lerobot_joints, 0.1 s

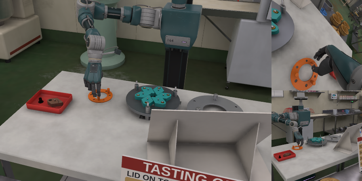R joints 115 67 -123 107 81 -53 30, 532 -278 54, -16 -4 -99, 97 21 -16, 26, tips 15 27 124, 23 67 126, 6 68 125, -10 40 66, -22 39 59. Torso joints 630. Base. Camera 1509 176 718, -82 -23 -52, -28 96 2
{"j1.pos": 114.7, "j2.pos": 67.3, "j3.pos": -123.3, "j4.pos": 107.0, "j5.pos": 81.5, "j6.pos": -52.9, "j7.pos": 30.4, "grip.pos": 27, "thumb_x.pos": 15.0, "thumb_y.pos": 26.6, "thumb_z.pos": 124.3, "index_x.pos": 23.3, "index_y.pos": 67.0, "index_z.pos": 125.5, "middle_x.pos": 6.0, "middle_y.pos": 67.6, "middle_z.pos": 125.2, "ring_x.pos": -10.1, "ring_y.pos": 40.4, "ring_z.pos": 65.8, "little_x.pos": -21.5, "little_y.pos": 38.8, "little_z.pos": 59.2, "t1.pos": 630.3, "forward.pos": 0.0, "left.pos": 0.0, "turn_left.pos": 0.0}

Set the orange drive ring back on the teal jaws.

{"j1.pos": 114.2, "j2.pos": 67.1, "j3.pos": -123.3, "j4.pos": 106.8, "j5.pos": 81.2, "j6.pos": -52.4, "j7.pos": 30.5, "grip.pos": 27, "thumb_x.pos": 14.9, "thumb_y.pos": 26.7, "thumb_z.pos": 124.5, "index_x.pos": 23.3, "index_y.pos": 66.2, "index_z.pos": 125.1, "middle_x.pos": 6.0, "middle_y.pos": 67.2, "middle_z.pos": 125.3, "ring_x.pos": -10.3, "ring_y.pos": 40.2, "ring_z.pos": 65.4, "little_x.pos": -21.3, "little_y.pos": 38.8, "little_z.pos": 59.0, "t1.pos": 630.3, "forward.pos": -0.1, "left.pos": 0.1, "turn_left.pos": 0.0}
